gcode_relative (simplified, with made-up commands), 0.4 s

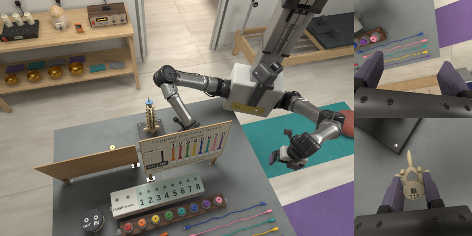R 367 -398 79, -15 -47 -87, -95 32 -1, 35. L 560 80 393, 0 0 -100, 0 100 0, 94. Base. Camera 1002 -340 1258, -54 -7 -84, -20 98 5

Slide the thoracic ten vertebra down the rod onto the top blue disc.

T1 G91 G1 X-16.6 Y-20.6 Z68.7 A0.0 B0.2 C20.8 S24.0
